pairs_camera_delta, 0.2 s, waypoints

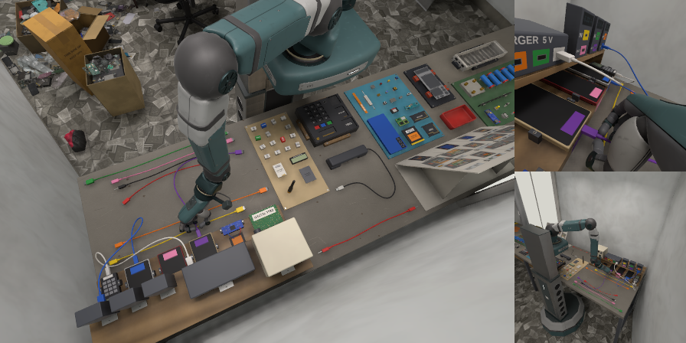R -189 185 850, 11 70 71, -92 34 -19, 1, tips 18 35 106, 18 59 107, 6 43 70. Base. Camera 1690, 3 -38 -93

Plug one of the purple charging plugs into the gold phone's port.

position x=-2 y=-1 z=-2 rotation rx=+0.5 ry=-0.5 rz=+0.4 grip=+9 thumb thumb_x=+0 thumb_y=-5 thumb_z=+1 index index_x=-1 index_y=+7 index_z=+1 middle middle_x=+0 middle_y=+0 middle_z=+2
